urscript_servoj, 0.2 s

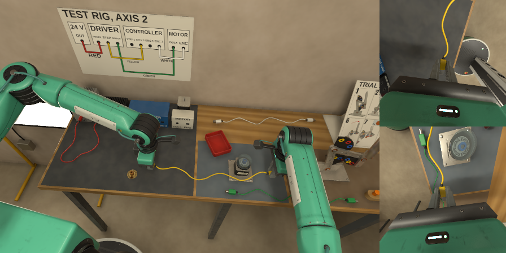R joints 115 80 -114 89 -86 90 -92, 525 -609 121, 0 0 -100, 98 18 0, 15. L joints 104 -6 -99 92 -76 80 16, 443 -178 122, 1 1 -100, -98 -17 -1, 15. Torso joints 560. Base. Camera 72 -380 863, 61 11 -79, 24 -97 4
servoj([2.0024, 1.3973, -1.9917, 1.5603, -1.5042, 1.5773, -1.6076]) # right
rq_move(220) # right
servoj([1.8214, -0.1073, -1.7245, 1.6065, -1.3348, 1.3938, 0.2781]) # left
rq_move(220) # left
set_torso([0.560])
set_base([0.000, 0.000, 0.0000])

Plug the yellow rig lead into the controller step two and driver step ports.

servoj([2.0418, 1.3847, -1.9431, 1.5749, -1.4908, 1.6693, -1.5769]) # right
rq_move(237) # right
servoj([1.8670, -0.0794, -1.6749, 1.6162, -1.2877, 1.4440, 0.2618]) # left
rq_move(254) # left
